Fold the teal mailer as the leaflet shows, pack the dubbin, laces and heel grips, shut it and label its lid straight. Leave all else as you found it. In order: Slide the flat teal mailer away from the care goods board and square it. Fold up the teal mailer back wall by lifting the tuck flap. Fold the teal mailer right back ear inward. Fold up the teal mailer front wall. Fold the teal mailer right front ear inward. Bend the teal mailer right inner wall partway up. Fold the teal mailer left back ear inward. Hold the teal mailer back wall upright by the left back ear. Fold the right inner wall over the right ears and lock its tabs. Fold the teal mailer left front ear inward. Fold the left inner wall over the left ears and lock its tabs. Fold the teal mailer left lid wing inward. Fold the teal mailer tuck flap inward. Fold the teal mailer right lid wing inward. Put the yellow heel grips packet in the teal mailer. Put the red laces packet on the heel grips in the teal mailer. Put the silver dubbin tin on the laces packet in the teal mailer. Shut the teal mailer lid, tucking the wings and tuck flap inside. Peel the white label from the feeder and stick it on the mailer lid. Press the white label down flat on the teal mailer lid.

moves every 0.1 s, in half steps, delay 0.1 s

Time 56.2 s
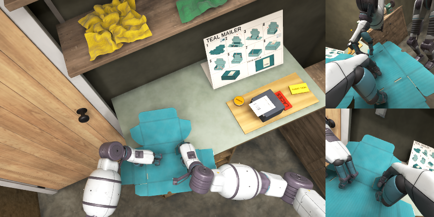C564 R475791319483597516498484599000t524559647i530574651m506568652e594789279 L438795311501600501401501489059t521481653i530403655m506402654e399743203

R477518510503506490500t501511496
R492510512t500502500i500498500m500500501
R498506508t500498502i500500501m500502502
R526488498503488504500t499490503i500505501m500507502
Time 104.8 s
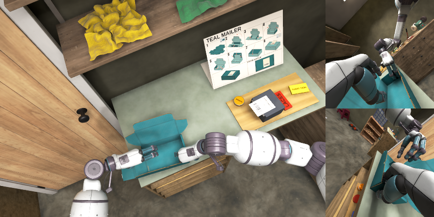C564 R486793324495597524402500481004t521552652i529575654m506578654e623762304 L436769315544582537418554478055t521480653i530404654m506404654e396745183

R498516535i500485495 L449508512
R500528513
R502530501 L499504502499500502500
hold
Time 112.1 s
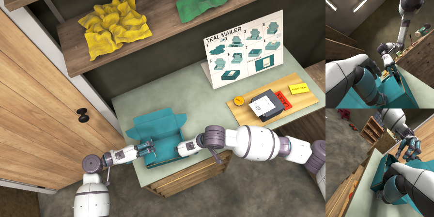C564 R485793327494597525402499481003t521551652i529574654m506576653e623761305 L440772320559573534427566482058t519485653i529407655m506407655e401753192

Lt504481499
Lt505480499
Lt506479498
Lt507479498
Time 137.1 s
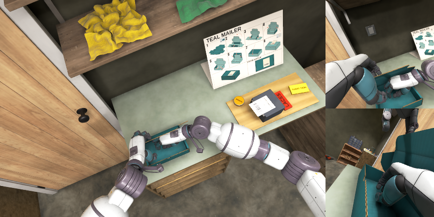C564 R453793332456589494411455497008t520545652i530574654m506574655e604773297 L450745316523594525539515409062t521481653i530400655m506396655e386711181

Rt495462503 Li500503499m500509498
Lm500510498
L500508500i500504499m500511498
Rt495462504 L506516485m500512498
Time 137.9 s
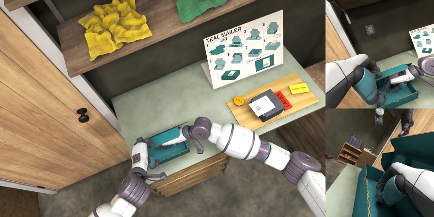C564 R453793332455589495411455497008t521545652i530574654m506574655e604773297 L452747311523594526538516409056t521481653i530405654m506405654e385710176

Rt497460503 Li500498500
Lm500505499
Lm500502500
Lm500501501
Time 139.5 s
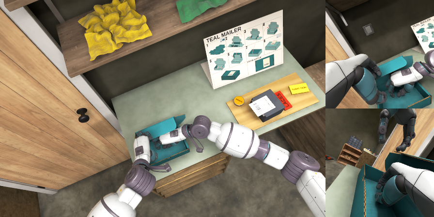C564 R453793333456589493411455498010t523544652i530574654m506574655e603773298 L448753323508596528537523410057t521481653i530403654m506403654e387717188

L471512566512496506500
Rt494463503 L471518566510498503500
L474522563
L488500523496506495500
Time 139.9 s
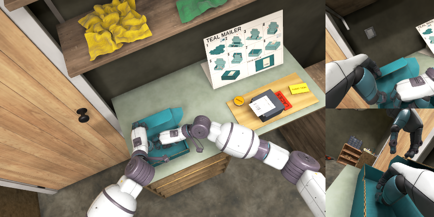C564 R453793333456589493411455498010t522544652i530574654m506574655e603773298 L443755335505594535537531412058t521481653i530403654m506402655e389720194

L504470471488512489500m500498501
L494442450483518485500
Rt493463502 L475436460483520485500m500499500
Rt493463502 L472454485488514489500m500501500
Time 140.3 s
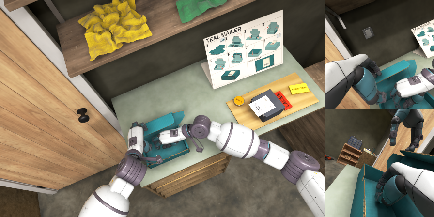C564 R453793333456589493411455498010t522544652i530574654m506574655e603773298 L441743326517596524528519406059t521481653i530403654m506400655e386713187

L485482499m500502499
Rt494464503 L495502506m500503499
hold
hold
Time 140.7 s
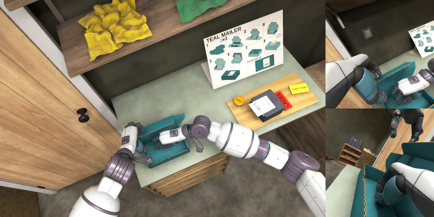C564 R453793333456589492410455498010t522544651i530574654m506574655e603773298 L441742326518596522527517405058t521481653i530403654m506403654e386711186

Rt493464504
hold
L496506507
hold
L496506507
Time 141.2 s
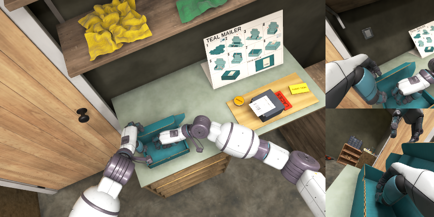C564 R453793333456589492411455498010t522544652i530574654m506574655e603773298 L441742326518596522527517405058t521481653i530403654m506403654e386711186

hold
hold
R505508503
R511476497503500499500t493460502i500503500m500504500 L498504499t500498500i500501500m500501500
R523452478513500505500t494458500i500507500m500507500e541490508 L504500462502506501500t500495500i500505500m500505500e493476452
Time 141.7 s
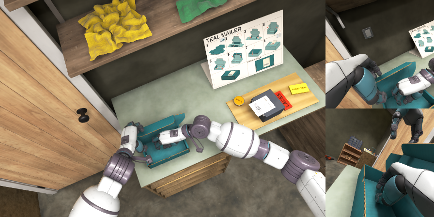C564 R454790333456590493410456498026t518528656i530575654m506575655e604772299 L440743326518596522527517405057t521481653i530403654m506403654e386711186

R534438459524498510500t497468497i500510501m500510500e561496500 L512496416506514505500t500492500i500508500m500508500
R547422461523502512500t502497498i500511500m500511500 L520490387510518507500t500490500i500511500m500511500
R555418481518504509500t505517500i500510500m500510500 L525496387511522510500t500489500i500511500m500511500
R563436508508504506500t505523500 L521510423509526509500t500489500i500511500m500511500
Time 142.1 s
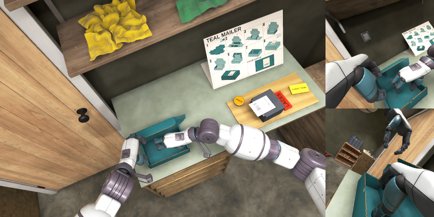C564 R462775327451587507413451492060t517507654i530587655m506588655e617771299 L444741307516595526515524404036t521470654i530414655m506414654e385702165

R573460529t504517500 L518530464507530508500t500490500i500510500m500511500
R582484542t502509499 L522562500504532506500t501497499i500502500m500501500
R588492543 L529586517504530506500t501489497i500508498m500504499
R592498540 L532596525503528504500t500499500i500502500m500502500
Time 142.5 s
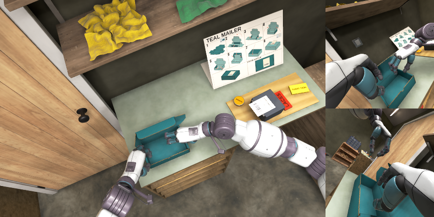C564 R478769334449586508414450492045t521525653i530591655m506591655e631767299 L448751304516595527493529404019t522461653i530423654m506421654e385702161

R588498539496500498500 L530592529503526504500t500499500i500502500m500501500
R563502535488508498500 L529586540503524504500t501492498i500506499m500504499
R535506529479518498500 L532582552503522504500t500500501i500500501m500501500e503548569
R518510527472524497500 L526574567502518501500t500497500i500502500m500502500
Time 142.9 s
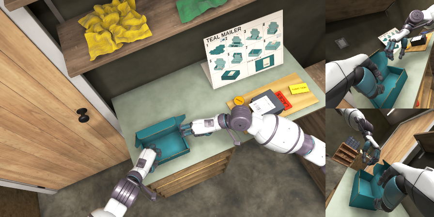C564 R492769341451587503413450504045t521525653i530591655m506591655e641765297 L456770314519595526475530408009t522456652i530427654m506425654e386712172

R518506527472524497500 L519564577500514500500t500493498i500505498m500503499
R518504525472524497500 L511564575497510501500t499503500i500498500m500499500
R518504523472524497500 L507572569496506503500t499505501
R518504523472524497500 L503582555496504503500m500498501
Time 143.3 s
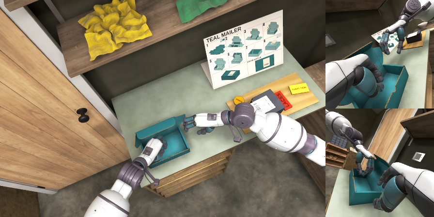C564 R496770346452588494415455528045t521525653i530591655m506591655e643765296 L458784329520595523468528410012t521458653i530426654m506425654e388722189

R517504524472524497500 L500586543497504501500t500503501
R516504526474524498500 L498570521497502501500e511524531
R517502524474524498500e506496501 L499546506
R518502523472524497500e506494501 L498530499
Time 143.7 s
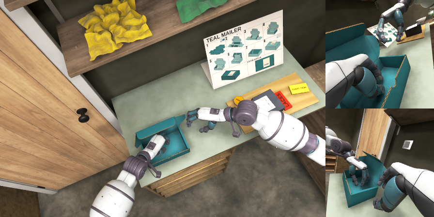C564 R499770350452586485421464550045t521525653i530591655m506591655e644765296 L458794333520596521467527410012t522457652i530425654m506425654e391727196

R517502524474522498500 L499538497
R508506520483514498500 L500538500t499504501
Lt498506502
L502536505500500500500t498508503
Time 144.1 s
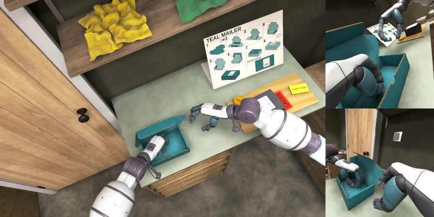C564 R501770352451585480425471560045t521525653i530591655m506591655e644764296 L458795332520596521467527410008t523453651i530425654m506425654e391727196

Lt498510503
Lt497511504
Lt497512504
Lt497513504
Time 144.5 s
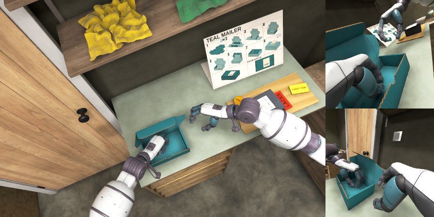C564 R501770352451585481425470559045t521525653i530591655m506591655e644764296 L458795332520596521466527410009t523454652i530425654m506425654e391727196

R499502506 Lt497514503
R500500504 L503538504t497514503
Lt496515503
Lt496516503
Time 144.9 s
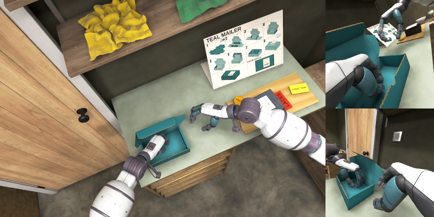C564 R501770352451585481425470559045t521525653i530591655m506591655e644764296 L458795332520596521466526410010t522455652i530425654m506425654e391727197

Lt496516504
Lt496517504
R492506520495502504500 Lt496518504
R481510551488506514500
R473516569482510522500 Lt497519503
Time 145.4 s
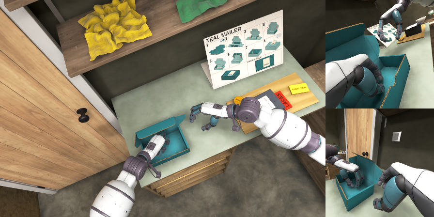C564 R500770356447582479427469562045t521525653i530591655m506591655e642765296 L458794332520596521466527410011t521456653i530425654m506425654e391727197

R473518565480510526500
R466518539485510521500 Lt497520502
R445516506491506513500
R443510480 Lt496520502
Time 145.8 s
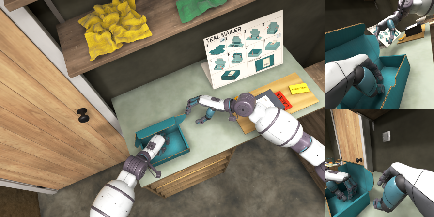C564 R492772363435571473436467569045t521525653i530591655m506591655e634771295 L458794333520596521466526410012t522457653i530425654m506425654e391727197

R471506465 Lt496520503
R504504462
R520506461 Lt495521504
R515504458e534506482
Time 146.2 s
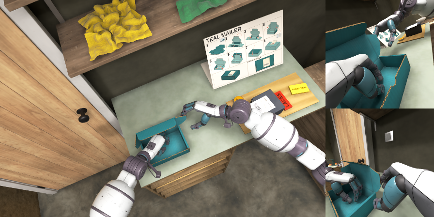C564 R490772355434571474436466569046t521525653i530592655m506591655e636773292 L458794333520596521466527410012t522458652i530425654m506425654e391727197

R506504458 Lt497517503
R492500458i500496500 Lt500503501i500502500m500501500
R476494463 Lt501497499i500504499
R464488475i501495500
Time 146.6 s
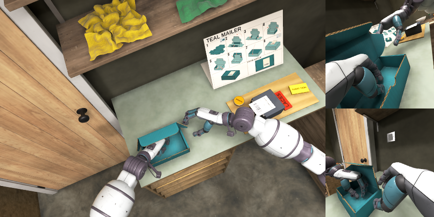C564 R489771345434571474437466570045t521525653i529591655m506591655e639775289 L458795332519596520466526410006t523453651i530428654m506426654e391727196

R454488485i501497499 Lt499505502i500498500m500499500
R452488498 Lt498510504
R452488511 Lt497515505
R457488523 Lt496518505
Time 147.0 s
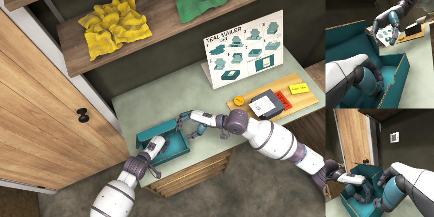C564 R482768345434571474436466569043t521525653i530587654m506591655e632775291 L458796333520596521466527410002t524448650i530425654m506425654e391728197

R462494534i501503501 Lt496521505
R466498541i501503501 Lt496523506
R468504544i501504501m500504501 Lt496524506
R472508546 Lt496526506
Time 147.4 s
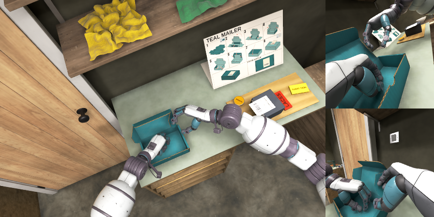C564 R476767353434571474437467570042t521525653i531590655m505586654e625773295 L459795333520596522466528410004t523450651i530425654m506425654e391728197

R473512547m500506501 Lt495528505
R492510529i499502500m501507501 Lt495530505
R525498490m501507501 Lt495531505
R560492475m501506501 Lt494533505
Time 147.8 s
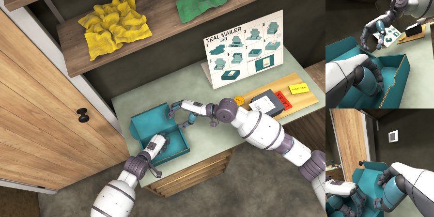C564 R478767354434571474436466569046t521525653i530590654m506593655e623772296 L458795333520595522467528410005t524451651i530425654m506425654e391728197

R579496500m500503501 Lt493535505
R566504525m499498500e555486497 Lt493537505
R535506525m499497499 Lt494538504
Ri500499500m500496499 Lt494539504
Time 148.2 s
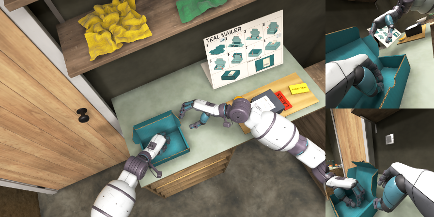C564 R489767357434571474436466569046t521525653i530592655m506592654e634771295 L459795334520595522467528410008t522453652i530425654m506425654e391728197

R496502503498500499500 Lt494539503
Rm500499500 Lt494540504
Lt493541503
R516502508500502496500t500496500i500504500m500504500 L495516488t493542503
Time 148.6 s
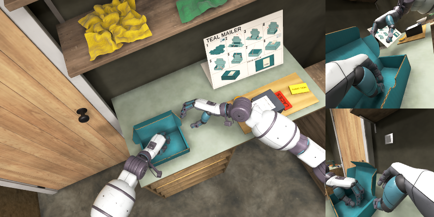C564 R489767357434571474436467569045t521525653i530591655m506591654e635771295 L459795334520595522467528410009t522454652i530425654m506425654e391728197

R555502519501508489500t500493500i500507500m500508500 L495472484t493542503
R591500529501514485500t500490500i500510500m500510500 L494432477t494544501i500495500m500495500
R608498531500518482500t500490500i500509500m500509500 L493406470498504504500t497531497i500492500m500491500
R611496530499518479500 L488400458497506505500t503490499i500489500m500489500
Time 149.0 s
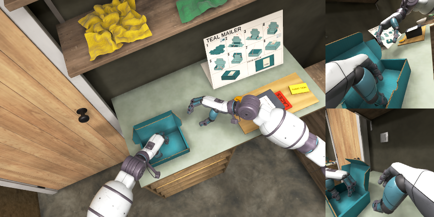C564 R504767362439576479440472575064t521516653i530601655m506601654e646767293 L457784330519596521466526410057t516498654i530421654m506421654e389723193

R610500532499516479500 L473418443496506507500t505479499i500489500m500489500
R608502535499516479500 L452440440496506507500t504477500i500492500m500492500
R605504536501516480500 L429456450495506506500t503488499e487450442
R605502536500514482500 L413468460495506506500t501495500
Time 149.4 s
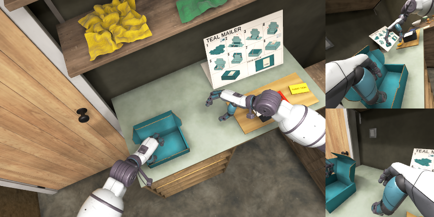C564 R527767369448584486446480582070t521513653i530603655m506603654e661759291 L449770319515597518461523411047t521477653i530410654m506410654e386713181

R607502537500514482500 L405474462495506504500
R607502537499514484500e561456486 L403478461495506504500
R606502534499514484500 L400478462495506506500
R608500535500514482500 L400476471496506507500
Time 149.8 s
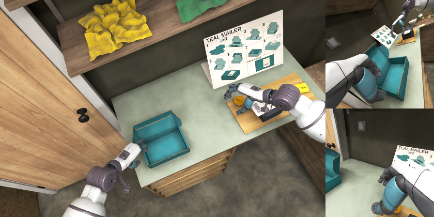C564 R550767377456589491452485587070t521512653i530603655m506603654e673751288 L429764311512598515456519412045t521475653i530409654m506409654e385706171

R607502537500514482500 L397476485495506506500
R606502539502514483500 L395476498495506506500
R606502539500514482500 L395474511495506506500
R605502536500514482500 L417478513497504505500
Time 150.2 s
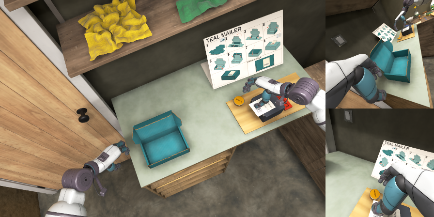C564 R575767385468595496461491592070t521512653i530603655m506603654e682744285 L405758311508599512451515414045t521475653i530409654m506409654e385705170

R605500536500514482500 L455488508498502504500
R606502534500514482500e534462486 L487498503
R608500535500516482500e531462487
R607504537500516482500e529468488
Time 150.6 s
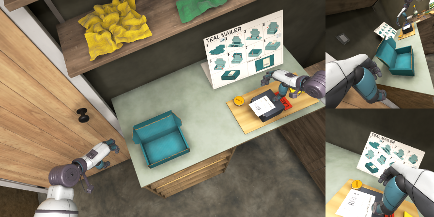C564 R594767392477597499469494595070t521512653i530603655m506603654e689736282 L402757311507599512451514414045t521475653i530409654m506409654e385705171

R605510536500516482500 Le499494502
R604512538500516482500
R602510537502514483500
R603518535501514480500
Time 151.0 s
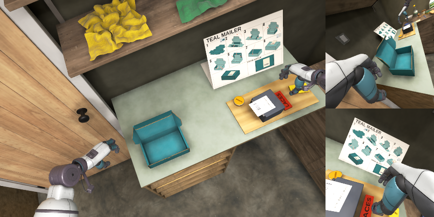C564 R616769399489599501478497598070t521512653i530603655m506603654e693731280 L402757311507599512451514414045t521475653i530409654m506409654e385704171

R603520535501516480500
R586516531502514483500
R548510516
hold
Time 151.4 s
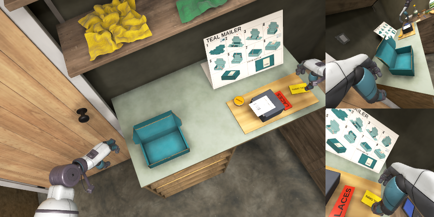C564 R633772405499600501487498599070t521512653i530603655m506603654e695729279 L402757311507599512451514414045t521475653i530409654m506409654e385704171

hold
hold
hold
hold
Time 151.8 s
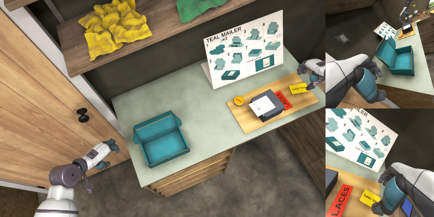C564 R633772405500600502487498599070t521512653i530603655m506603654e695729278 L402757311507599512451514414045t521475653i530409654m506409654e385704171

R501500498 L501500498
R500498496 L502498496
R500498496
hold
hold
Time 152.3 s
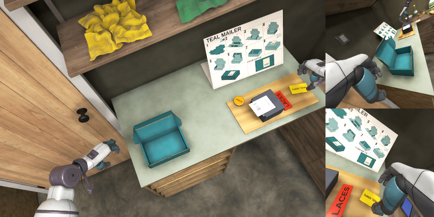C564 R633772404500600502487498599070t521512653i530603655m506603654e695729278 L402757311507599512451514414045t521475653i530409654m506409654e385704171

R500508500t500501500i500499500m500499500
R499542497500502500500t500499500i500501500m500501500
R500580496500504500500
R500598496t500499500
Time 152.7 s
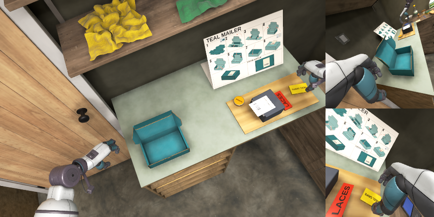C564 R633779404500600502488498599071t521512653i530603655m506604654e695732277 L402757311507599512451514414045t521475653i530409654m506409654e385704171

R500588500e494522495
R500564500
R500540500
R501516498
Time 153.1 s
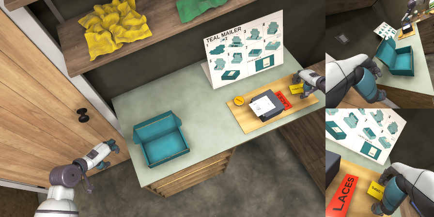C564 R633793404500600502488498599071t521512653i530604655m506604654e694735276 L402757311507599512451513414045t521475653i530409654m506409654e385704171

hold
R500504500t501504500i500496500m500497500
Rt501506500i500495500m500495500
R500504500i500495500
